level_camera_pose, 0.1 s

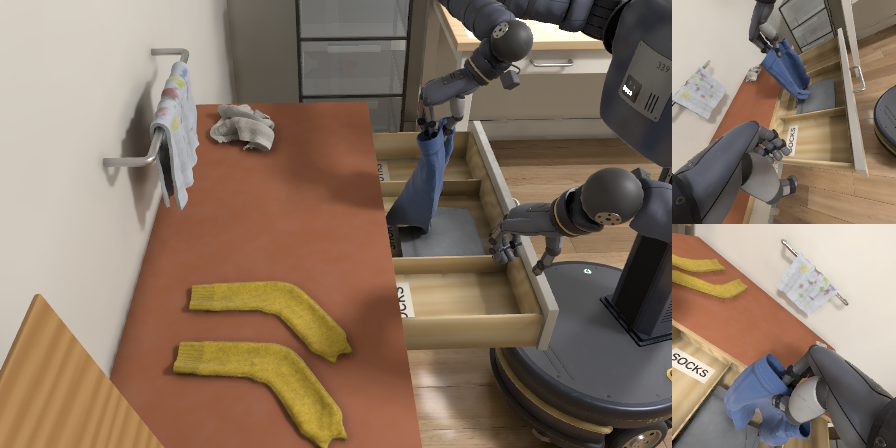R 191 650 1066, -9 100 0, -100 -9 -1, 0, tips 15 31 124, 21 46 124, 5 46 125, -13 47 121, -28 48 110. L 301 680 746, 0 100 0, 59 0 -81, 31, tips 15 -24 124, 21 -69 125, 4 -70 125, -13 -70 122, -28 -72 109. Base. Camera 1550, 0 63 77, 100 0 0
R548663517491600500400491499000t500500500i500500500m500500500r500500500l500500500 L575670436500600500559500419031t500500500i500500500m500500500r500500500l500500500 B500500500

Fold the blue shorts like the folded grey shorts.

R548662517491600500400491499000t505540480i496479488m500491494l500501500 Lt500501500
